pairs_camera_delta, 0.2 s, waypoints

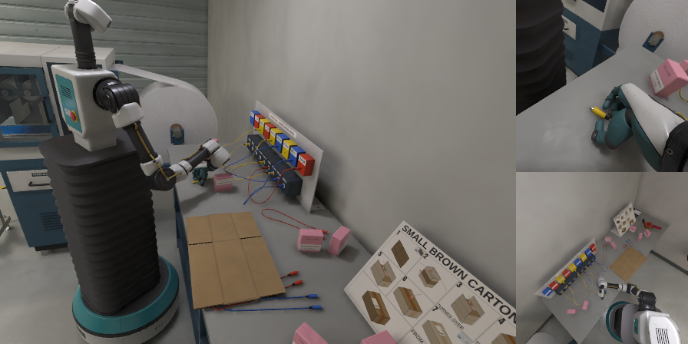R -315 60 1464, -33 91 26, -62 -42 66, 14, tips 18 27 106, 17 67 107, 6 44 74, -10 40 66, -22 39 60. Base. Camera 764, 9 -88 -47

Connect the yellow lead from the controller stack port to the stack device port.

position x=-1 y=+2 z=+1 rotation rx=+0.4 ry=-0.6 rz=+0.2 grip=-8 thumb thumb_x=-1 thumb_y=+5 thumb_z=+1 index index_x=+1 index_y=-6 index_z=+0 middle middle_x=+0 middle_y=+0 middle_z=+1 ring ring_x=+0 ring_y=+0 ring_z=+0 little little_x=+1 little_y=-1 little_z=-1 | base forward=+0 left=+0 turn_left=+0.0
